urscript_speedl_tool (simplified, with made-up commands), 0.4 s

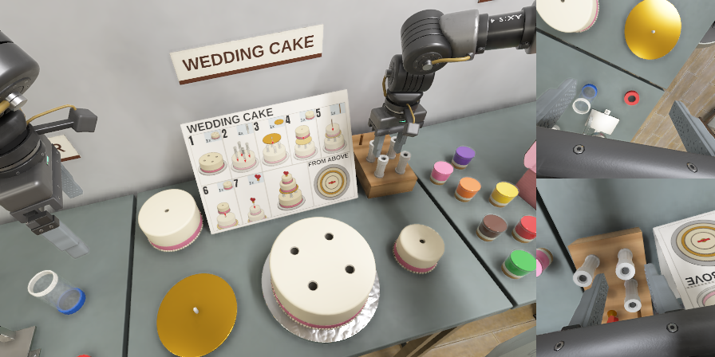R 256 546 557, -1 100 0, -98 -1 -20, 44. L -314 351 253, 0 100 0, 45 0 -89, 110. Base. Camera 704, -6 75 66, 100 8 0

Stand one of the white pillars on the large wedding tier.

right: speedl(in_tool([-0.013, -0.007, 0.011, 0.00, -0.01, 0.05]), a=5)
right: rq_move(159)
left: speedl(in_tool([0.000, 0.000, 0.000, 0.00, 0.00, 0.00]), a=5)
left: rq_move(0)
set_base([0.000, 0.000, 0.000])
